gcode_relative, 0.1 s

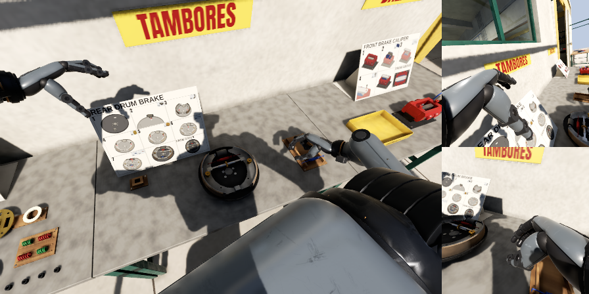R 320 -512 123, 30 47 -83, 95 -18 24, 28, tips 17 25 124, 26 69 125, 6 69 125, -13 41 67. L 639 36 419, -12 -62 -78, -60 67 -44, 96, tips 17 13 122, 29 -106 123, 6 -107 125, -18 -107 121. Camera 113 -38 733, 51 -31 -81, -52 -85 0

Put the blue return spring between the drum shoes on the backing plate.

T1 G91 G1 X-11.7 Y-18.6 Z-6.4 A-0.6 B0.0 C-0.1 S28.2
